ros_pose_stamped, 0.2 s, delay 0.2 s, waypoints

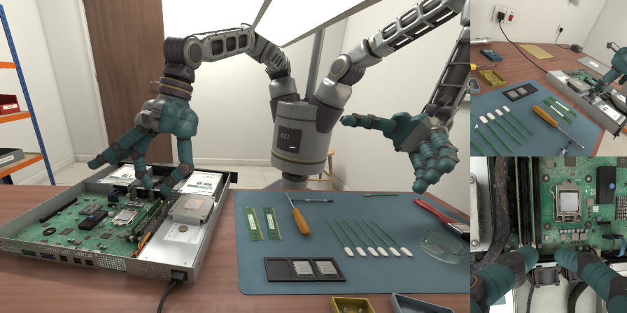R 1008 65 78, 30 -1 -96, 54 -82 18, 21, tips 0 -29 235, 37 160 210, 0 20 235, -37 160 210. L 590 505 207, 97 -23 -7, -19 -91 38, 202, tips 0 120 232, 37 -117 234, 0 -117 234, -37 -117 234. Camera 1247 565 358, -69 -62 -36, -68 73 4
right_pose: {position: {x: 1.0084, y: 0.0649, z: 0.0780}, orientation: {x: 0.944, y: 0.294, z: 0.141, w: 0.051}}
right_gripper: {position: 0.0207}
right_thumb: {thumb_x: 0.0000, thumb_y: -0.0288, thumb_z: 0.2345}
right_index: {index_x: 0.0368, index_y: 0.1601, index_z: 0.2104}
right_middle: {middle_x: 0.0000, middle_y: 0.0202, middle_z: 0.2345}
right_ring: {ring_x: -0.0368, ring_y: 0.1601, ring_z: 0.2103}
left_pose: {position: {x: 0.5904, y: 0.5046, z: 0.2068}, orientation: {x: 0.730, y: 0.057, z: 0.649, w: 0.209}}
left_gripper: {position: 0.2017}
left_thumb: {thumb_x: 0.0000, thumb_y: 0.1196, thumb_z: 0.2318}
left_index: {index_x: 0.0368, index_y: -0.1169, index_z: 0.2345}
left_middle: {middle_x: 0.0000, middle_y: -0.1169, middle_z: 0.2345}
left_ring: {ring_x: -0.0368, ring_y: -0.1169, ring_z: 0.2345}

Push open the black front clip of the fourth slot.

right_pose: {position: {x: 1.0168, y: 0.0510, z: 0.0784}, orientation: {x: 0.943, y: 0.293, z: 0.152, w: 0.046}}
right_gripper: {position: 0.0154}
right_thumb: {thumb_x: 0.0000, thumb_y: -0.0238, thumb_z: 0.2325}
right_index: {index_x: 0.0369, index_y: 0.1662, index_z: 0.2046}
right_middle: {middle_x: 0.0000, middle_y: 0.0194, middle_z: 0.2346}
right_ring: {ring_x: -0.0369, ring_y: 0.1662, ring_z: 0.2046}
left_pose: {position: {x: 0.5913, y: 0.5040, z: 0.2066}, orientation: {x: 0.730, y: 0.056, z: 0.649, w: 0.209}}
